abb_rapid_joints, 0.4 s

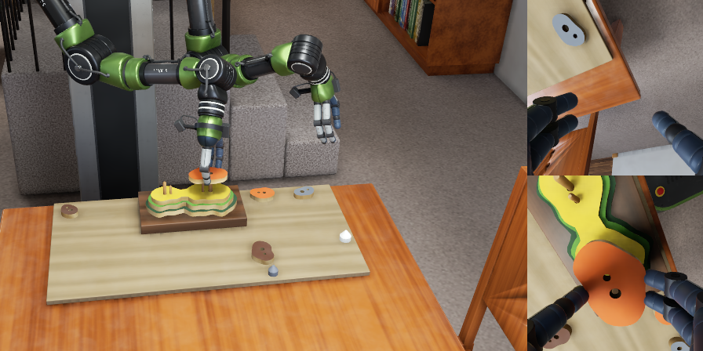R joints -56 29 74 -38 -91 -108, 454 220 130, -1 1 -100, -94 34 1, 50, tips 0 -33 145, 12 34 146, -12 34 146. L joints 39 1 117 -44 -110 -82, 351 544 165, 20 24 -95, -86 51 -5, 71, tips 0 45 145, 12 -43 147, -12 -43 147. Torso joints 645. Camera 1977 28 1096, -83 17 -54, 18 98 4
T_ROB_R: MoveAbsJ [-56.3,28.6,74.3,-38.0,-91.1,-108.3], vmax, fine, tool0;
T_ROB_R: g_MoveTo 50.4;
T_ROB_R: Set_thumb [0.0,-33.3,144.9];
T_ROB_R: Set_index [11.5,34.5,146.3];
T_ROB_R: Set_middle [-11.5,34.0,146.4];
T_ROB_L: MoveAbsJ [39.1,1.4,116.9,-43.7,-110.2,-81.5], vmax, fine, tool0;
T_ROB_L: g_MoveTo 70.6;
T_ROB_L: Set_thumb [0.0,44.5,145.4];
T_ROB_L: Set_index [11.5,-43.4,146.6];
T_ROB_L: Set_middle [-11.5,-43.1,146.6];
Set_torso [645.3];

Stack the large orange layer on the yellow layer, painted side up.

T_ROB_R: MoveAbsJ [-56.3,28.3,72.7,-37.9,-89.7,-107.1], vmax, fine, tool0;
T_ROB_R: g_MoveTo 35.8;
T_ROB_R: Set_thumb [0.0,-20.0,142.2];
T_ROB_R: Set_index [11.5,23.5,144.5];
T_ROB_R: Set_middle [-11.5,23.1,144.5];
T_ROB_L: MoveAbsJ [39.0,1.4,116.9,-43.8,-110.2,-81.5], vmax, fine, tool0;
T_ROB_L: g_MoveTo 70.9;
T_ROB_L: Set_thumb [0.0,44.7,145.4];
T_ROB_L: Set_index [11.5,-43.7,146.7];
T_ROB_L: Set_middle [-11.5,-43.4,146.7];
